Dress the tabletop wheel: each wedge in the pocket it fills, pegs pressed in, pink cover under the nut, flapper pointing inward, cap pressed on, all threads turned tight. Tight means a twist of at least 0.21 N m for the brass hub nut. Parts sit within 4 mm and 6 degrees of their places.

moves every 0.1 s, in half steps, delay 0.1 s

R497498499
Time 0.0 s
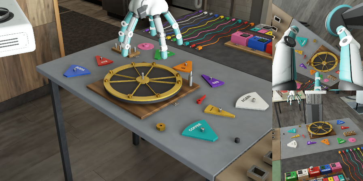C529 R507586485500600500457500590158t500410647i585472647m553573647r447573647l415472647e429458486

B503500500
B511501500
B521503500
B531504500
B538505500
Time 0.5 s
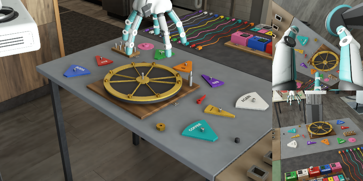C529 R514585489500600500457500591158t500410647i585472647m553573647r447573647l415472647e436458491

B544505500
B546506499
B546506499
B543505500
B538504500
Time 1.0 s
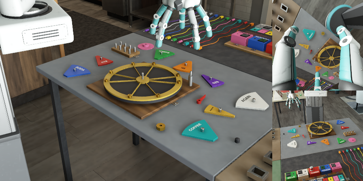C529 R535586502500600500458500591158t500410647i585472647m553573647r447573647l415472647e457458504

B531504500
B522503500
B512502500
hold
hold
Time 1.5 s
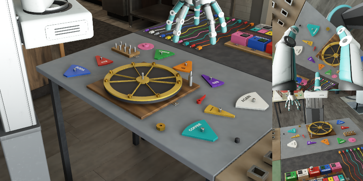C529 R544586508500600500458500591158t500410647i585472647m553573647r447573647l415472647e465458509

hold
hold
hold
hold
hold
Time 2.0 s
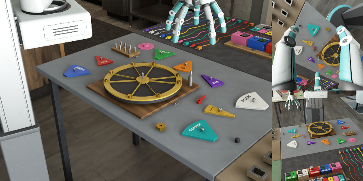C529 R544586508500600500458500591158t500410647i585472647m553573647r447573647l415472647e466458509

hold
hold
R497506499e500508500
R499518498e500520500
R499532498e500534500
R497542499e502542499
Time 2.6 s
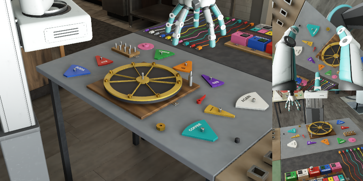C529 R544590508500600500458500591158t500410647i585472647m553573647r447573647l415472647e466462509

R497552499e506546499
R497550499e506544499
R499542498e502542499
R499538498e500540500
R497538499e500540500
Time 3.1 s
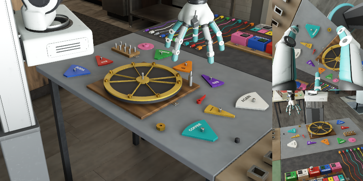C529 R544603508500600500458500591158t500410647i585472647m553573647r447573647l415472647e467474509

R497538499e500540500
R497536499e498540501
R499536498e498540501
R499538498e500540500
R497538499e500540500
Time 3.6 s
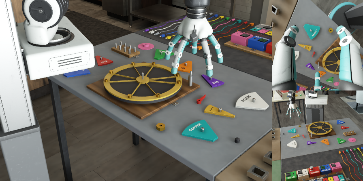C529 R544614508500600500458500591158t500410647i585472647m553573647r447573647l415472647e467485509

R497534499e497538499
R497526499e493536499
R499514498e493524499
hold
hold
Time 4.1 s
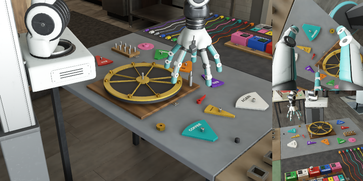C529 R544620508500600500458500591158t500410647i585472647m553573647r447573647l415472647e465492509

hold
hold
hold
R499502498500502500500t500504500i496501500m498497500r502497500l504501500
R500506496500506500500t500507500i493502500m496494500r504494500l507502500
R503510492500512500500t500510500i491503500m494492500r506492500l509503500
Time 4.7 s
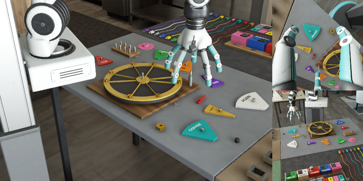C529 R544621507500600500459500591156t500414647i582473647m551570647r449570647l418473647e466492509

R504514491500516500500t500510500i490503500m494491500r506491500l510503500
R506518490500518500500t500509500i490504500m494491500r506491500l510504500
R506522490500520500500t500507500i490504500m494491500r506491500l510504500
R505526488500520500500t500505500i490504500m493491500r507491500l510504500
R505528488499520498500t500505500i490503500m493491500r507491500l510503500
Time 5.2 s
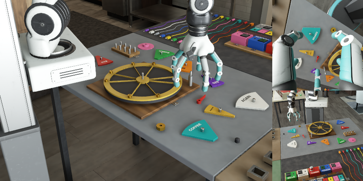C529 R546626505499600500476500597126t500427647i567479647m541556647r459556647l433479647e471495508

R505530488499520498500t500506500i489503500m493491500r507491500l511503500
R505534488500520500500t500507500i489503500m493491500r507491500l511503500
R505536488502522499500t500508500i489503500m493491500r507491500l511503500
R505536488502522499500t500509500i489503500m493491500r507491500l511503500
R506536490500520500500t500509500i489504500m493490500r507490500l511504500
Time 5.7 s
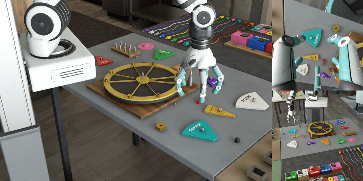C529 R548636502500600500496500600097t500438647i552483647m531544647r469544647l448483647e479499507

R506536490499520498500t500509500i489504500m493490500r507490500l511504500
R505536488499520498500t500509500i489504500m493490500r507490500l511504500
R504536489500520500500t500510500i488504500m493490500r507490500l512504500
R505536488500520500500t500510500i488504500m493490500r507490500l512504500
R505536488500520500500t500511500i488504500m493490500r507490500l512504500
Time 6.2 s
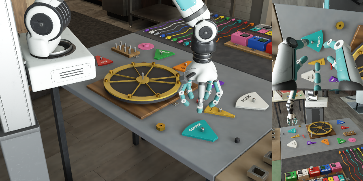C529 R550646499500600500515500599065t500452647i535489647m521530647r479530647l465489647e486504505

R506534490500520500500t500511499i488504499m493490499r507490499l512504499
R506530490499520498500t500512499i488504499m493490499r507490499l512504499
R506528490499520498500t500512500i494502500m496495500r504495500l506502500
R506526490500520500500t500512500i495502500m497496500r503496500l505502500
R506522490500520500500t500511500i496501500m498497500r502497500l504501500
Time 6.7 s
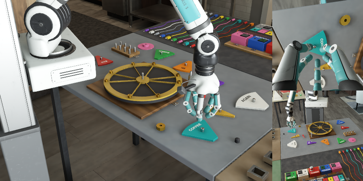C529 R552655497500600500533500594035t500470647i522493647m514519647r486519647l478493647e493510503

R504518489500520500500t500511500m498497500r502497500
R504514491500516500500t500510495i485505492m490487492r510487492l515505492
R504510494500510500500t500501500i499500500m499499500r501499500l501500500
R501504497499506498500t500501501i501500501l499500501
R497500499t500506499i494502497m496494497r504494497l506502497
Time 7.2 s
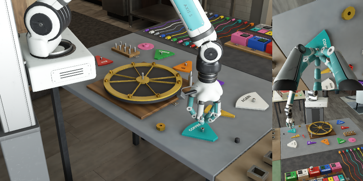C529 R554659495500600500545500589019t500479646i516495645m509513645r491513645l484495645e495513502

Rt500520489i475508482m485479482r515479482l525508482
Rt500500501i503499501m502502501r498502501l497499501
hold
Rt500493504
R497498499
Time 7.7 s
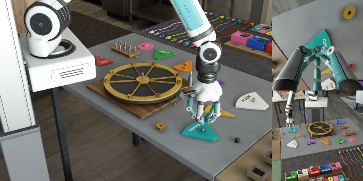C529 R553659495500600500546500589019t500482647i517494646m510514646r490514646l483494646e495513502

R497496499m501502501r499502501
hold
R497498499
hold
hold
R500514500
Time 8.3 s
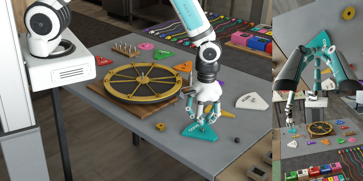C529 R553659495500600500545500589022t500480647i519494646m511515647r489515647l481494646e495513502

R500530500
R499538498
R499534498t500502500i499500500m499499500r501499500l501500500
R499526498t500506500i496501500m497496500r503496500l504501500
R498514501
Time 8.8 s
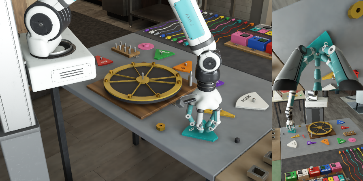C529 R554668494500600500545500589020t500482647i518494646m511515647r489515647l482494646e500518501

R498506501t500506500i496502500m497496500r503496500l504502500
Rt500506500i496502500m497496500r503496500l504502500
Rt500505500i496502500m497496500r503496500l504502500
R497500499t500500499i495501500m500499499l505501500
Ri495501500m500500499r500500499l505501500
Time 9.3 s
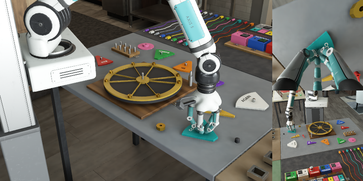C529 R554668494500600500545500589010t500488648i513496647m508511648r492511648l487496647e500519501

Ri499500500r500500499l506502500
Rt500508497i493502496m494493496r505493496l506502496
Rt500513495i487504491m490487492r510486491l513504491
Rt500516492i481506486m487482487r513482487l518506486
Ri481506487
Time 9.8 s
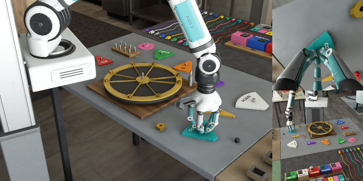C529 R554668494500600500545500589007t500490647i511497646m507510647r493509647l490497646e500519501

Rl518505488
Ri483505489l517505489
hold
R497498499
R497486499
R498474501500502500500
R494464510500512500500
R487460522500526500500
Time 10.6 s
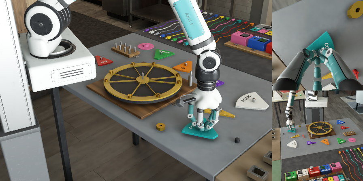C529 R553664495500600500549500587007t500490647i511496646m507510647r493509647l490497646e498516502

R479460539499550498500
R471462555499570498500
R467468563501580497500t500515491l516504489
R465472564501584497500
R465476564501582497500
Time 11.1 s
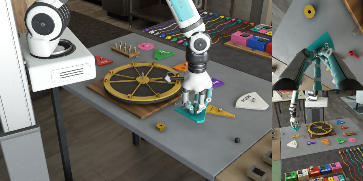C529 R546655510502600498591499542007t500490647i511496646m507510647r493509647l490497646e489507510

R467480563501580497500
R468482561501580497500
R468484561501582497500
R468486561503582496500
R468490561503580496500i484505490m487483487r513484487l515504490
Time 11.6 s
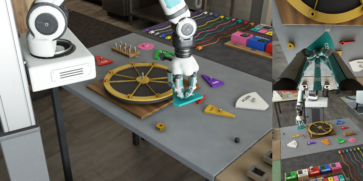C529 R537650527503600497595496468007t500490647i511496646m507510647r493509647l489497646e482502519

R467492559503580496500
R469494558503580496500
R469498558503578496500
R469500558504576496500
R469502558504576494500
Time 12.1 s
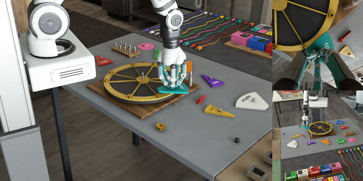C529 R529650544504600496548494413007t500489647i511496646m507510647r493509647l489497646e477500527

R470502557504578494500
R469506558504578496500t500516490l515503491
R468510556504576496500
R473512549503568496500
R479516539503556496500
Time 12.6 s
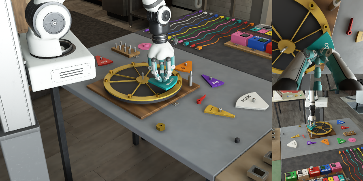C529 R521652559506600494480495402007t500490647i511496646m507510647r493509647l489497646e475501537

R487518522503534496500
R495514507r514483486
R497508499
hold
hold
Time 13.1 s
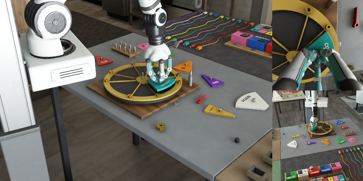C529 R520656563507600494466497406007t500490647i511496646m507510647r493509647l489497646e476503540

hold
Rt499517489i485505491m487483486l514502492
R501498497
R502498495
R500498496500502500500
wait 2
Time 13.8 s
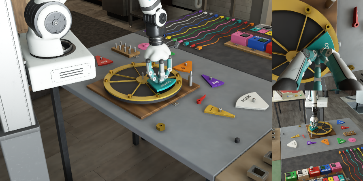C529 R520656562506600494465497406007t500490647i511497647m507510647r493509647l489497647e476503540

R501502497500498500500
R504506496500496500500
R503510496500496500500
R499512498
R497508499
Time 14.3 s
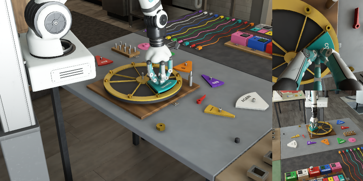C529 R520658562506600494467496406007t500490647i511497647m507510647r493509647l489497647e478505541

R496504500503500501500t499513492i489503494m490486490r511487490l510502495
R494502501504500504500t500505497i496501498m496495497r504495497l503501498
R496504500505500506500t500499500i501500500m500501500r500501500l499500500
R501504497506500508500
R503504496508500507500t500499500m500500499r500500499
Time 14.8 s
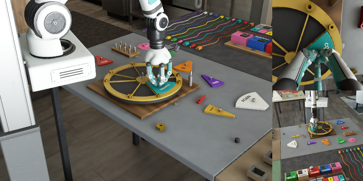C529 R520660563502600498468498405011t500488647i513496647m508512647r492511648l488497647e480506540

Ri501500499m500500499r499500499l499499499
R501498497t500497499i503499499m502502499r498502499l497499499
Rt500494500i505498500m503504500r497504500l495498500
Ri504498500m503504499
Rt500497500i502499500m502502500r499502500l498499500
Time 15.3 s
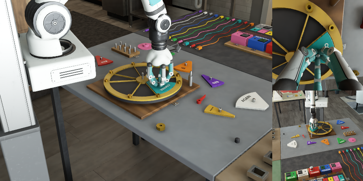C529 R520660563500600500468500405019t500483647i517495646m510515646r490514647l484495646e480506539

Rm500499500
R499496498
R499482498
R503468496
R514466493500492500500
R534474487500482500500
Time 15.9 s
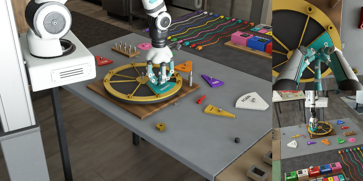C529 R521655563501600500468500405019t500482646i517495646m510514646r489514646l484495646e478503537

R569482481500468500500
R599490475500456500500
R615498470500448500500
R621502469500444500500
R623504468500442500500
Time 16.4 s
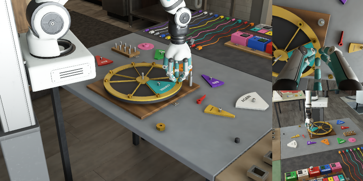C529 R544653557500600500505500400019t500482646i517495646m510514646r489514646l484495646e489510533

R623508468500442500500
R623512468499442498500
R623514468499442498500
R621516469499442498500
R620516471501442497500
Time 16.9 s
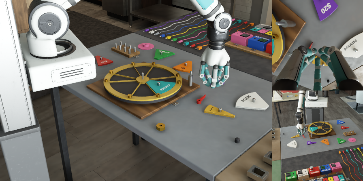C529 R578656548499600500557500418019t500482646i517495646m510514646r489514646l484495646e506529529

R609512472501448497500
R598508476501454497500
R588508479499460498500
R576508482499466498500
R554506487501474497500
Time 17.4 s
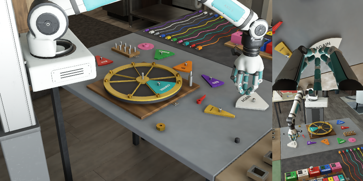C529 R606660542499600500587501450019t500482646i517495646m510514646r489514646l484495646e517554525

R526500494501486497500
hold
hold
hold
hold
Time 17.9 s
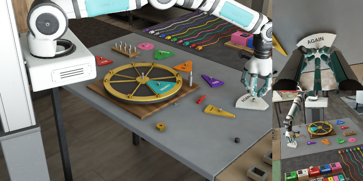C529 R611661540500600500591500458019t500482646i517495646m510514646r489514646l484495646e518559525

hold
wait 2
R498510501
R496524502
R496530502
R497528499t500501500i499500500m499499500r501499500
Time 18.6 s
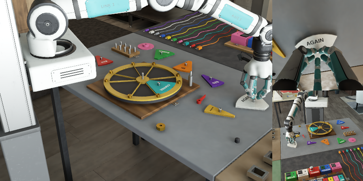C529 R611665541500600500591500458019t500482646i517495646m510514646r489514646l484495646e518562525

R497520499t500505500i496501500m497496500r503496500l504501500
R497512499
Rt500505500i496501500m497496500r503496500
Rt500505500i496501500m497496500r503496500l504501500
Rt500500499i496501500m500500499r503496500l504501500
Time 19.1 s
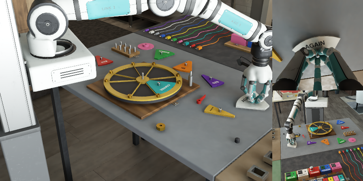C529 R611668541500600500591500458010t500487647i513496647m508511647r492511647l487496646e519564525

Rt500499499i495502500m500500499r500500499l504501500
R497500499t500505498i496501498m496495497r503495497l504501498
Rt500510496i490503494m492489494r507490493l510503494
R499498498t500514493i484505488m488484489r511484488l516505488
R499486498t500514491i482506487m488483487r512483487l518506487
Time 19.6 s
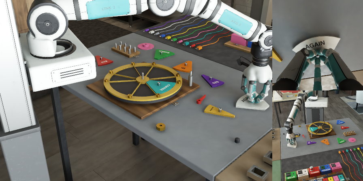C529 R611668541500600500591500458008t500488647i511496647m507510647r493510647l489496646e519564525

R496470500i483506488l517506488
R481456503500496500500t500514492i484505489
R464452504500488500500
R442454509498480501500
R421460512499474503500
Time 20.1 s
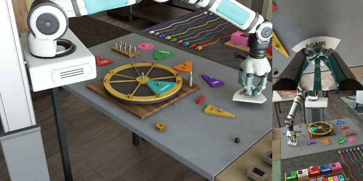C529 R604659542500600499594500466007t500489647i511497646m506509647r493509647l489496646e515548526

R403464517499468503500
R391466519499464503500
R382468519500462504500i484505490l516505490
R380472520500462504500
R380476520500462504500
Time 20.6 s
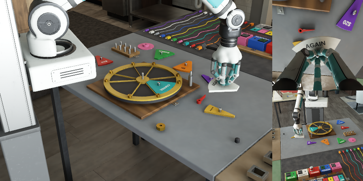C529 R575650548499600499600501499007t500489647i511497646m506509647r493509647l489496646e500521528

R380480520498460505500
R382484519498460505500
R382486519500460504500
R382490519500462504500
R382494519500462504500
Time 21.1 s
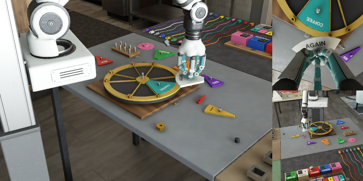C529 R542646553497600497593504535007t500489647i511497646m506509647r493509647l489496646e484505531

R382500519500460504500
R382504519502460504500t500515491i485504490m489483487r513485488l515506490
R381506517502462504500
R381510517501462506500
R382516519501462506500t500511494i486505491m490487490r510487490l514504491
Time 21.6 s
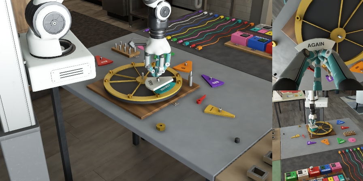C529 R510648559495600496574507567001t500491645i509496645m506506645r495507645l491497645e469497534

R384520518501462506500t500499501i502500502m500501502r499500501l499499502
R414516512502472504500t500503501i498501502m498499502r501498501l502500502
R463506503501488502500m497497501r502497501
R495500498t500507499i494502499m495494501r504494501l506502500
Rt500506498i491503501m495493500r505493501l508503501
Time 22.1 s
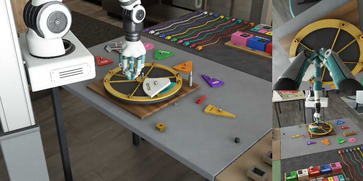C529 R492651562494600495559508580005t500490649i511496649m506508650r493509649l489497649e464496538

Rt500508496i491503495m493491495r506492494l509503495
R504496496t500507496i492503494m494491494l508502494
R518494491502504495500t500502497i497501494m497496495r502497494l503501494
R542490486504510491500t500495498i504499497m502503497r498503497l496499497
R572488478506518486500t500492498i507498498m504506496r496505498l493498498
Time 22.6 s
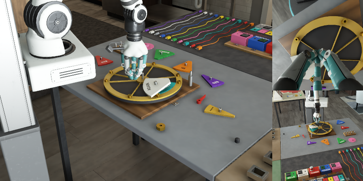C529 R497650561496600496562505578006t500489647i511496648m506508649r493510648l489497648e465496536

R587486472507522483500t500493499l494498499
R577488475506520486500m503505499
R554490482504514491500
R526494489502508495500i501500500
hold
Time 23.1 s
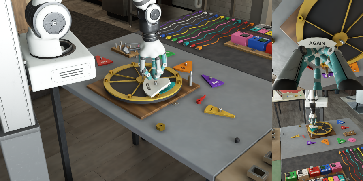C529 R514648556506600501573495568018t500482646i517495647m510514647r490514647l483495647e468496531

hold
hold
R499498498i499500500
R499502498
R499508498501500497500
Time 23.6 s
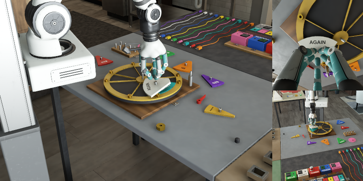C529 R514648556507600501573495568019t500482646i517495647m510514647r490514647l483495647e468496531

R499514498
R502518499
R506520499
R506518499
R504516498t500502500i497501500m498497500r502497500l503500500
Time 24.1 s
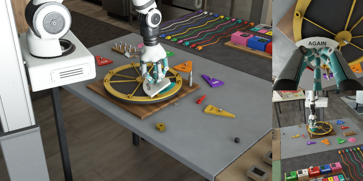C529 R515653556508600501573494568019t500482646i516495647m510514647r490514647l483495647e472499533

R504512498t500505500i495501500m497495500r503496500l505501500
R503508496r504495500l505501500
R501502497t500505500i495502500m497495500r503496500l505502500
Rt500499500i501500500m497496500
Rt500502499i498501499m498498499r502498499l503501499
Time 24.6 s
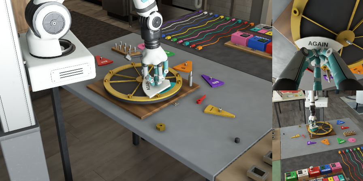C529 R516655556508600501573494568009t500486648i513496648m507509648r493510648l487496648e474500534

Rt500507496i491503494m495493494r506492494l510503494
Rt500513493i484506490m491488490r510487490l516505489
Rt500515492i481506488m489485488r511485488l519507487
R497494499l518506488
R493482499500498500500
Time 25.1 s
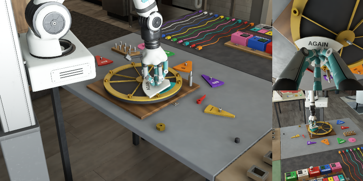C529 R516655556508600501573494568007t500487647i511496646m507508646r494508646l489496647e474500534

R479472504496488502500i483505489
R452476511490474507500t500513492
R425488520485458514500
R399500526481444521500
R394506529481440525500
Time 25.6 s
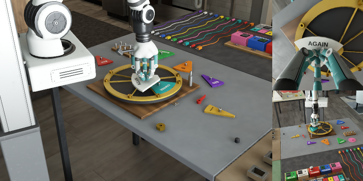C529 R500651560500600491549508587007t500487646i511496646m506508646r494508646l489496647e466497538

R411512522487450522500
R440516514492468515500
R470516504496484509500
R493512499
hold
